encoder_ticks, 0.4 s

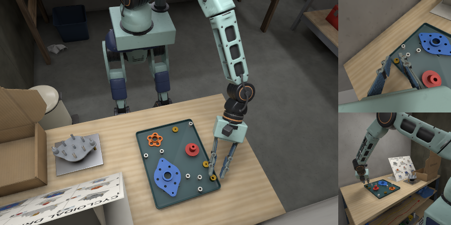R joints -27 53 -5 84 -66 32 -71, 717 140 67, 60 -32 -73, -48 -88 0, 27. Torso joints 364. Base. Camera 905 -142 806, -51 21 -83, 27 96 8
1737,2654,1988,3009,1301,2413,1235,27,364,0,0,2048

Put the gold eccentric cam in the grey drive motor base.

1731,2693,1971,2995,1281,2392,1268,27,364,0,0,2048
